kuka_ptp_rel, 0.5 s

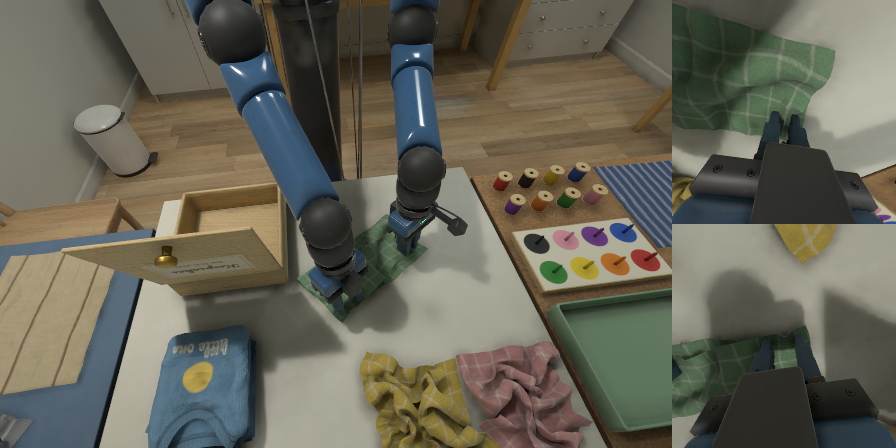R joints -22 35 31 3 -55 -13, 590 2 16, 16 11 -98, 56 -83 0, 32. L joints -10 8 74 -2 -79 -136, 481 154 14, 5 3 -100, -56 83 0, 16. Torso joints 789. Base. Camera 826 -25 609, -58 4 -81, 12 99 -4

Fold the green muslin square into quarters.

R: PTP_REL {A1 0.42, A2 0.49, A3 -0.97, A4 0.11, A5 0.46, A6 -0.49}
R: GRIP(32.1)
L: PTP_REL {A1 0.39, A2 -0.39, A3 0.56, A4 0.02, A5 -0.15, A6 -0.40}
L: GRIP(29.1)
